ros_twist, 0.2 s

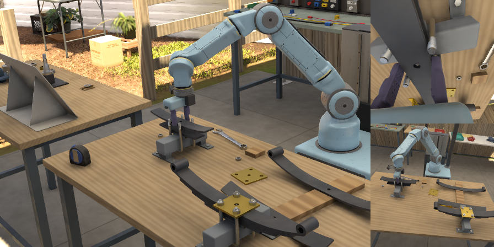R 528 -308 119, 1 1 -100, -100 1 -1, 44. Camera 1645 1115 824, -57 -73 -37, -77 64 -7

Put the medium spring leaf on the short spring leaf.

twist: {linear: {x: -0.002, y: 0.003, z: -0.065}, angular: {x: 0.00, y: 0.00, z: 0.00}}
gripper: {position: 0.034}
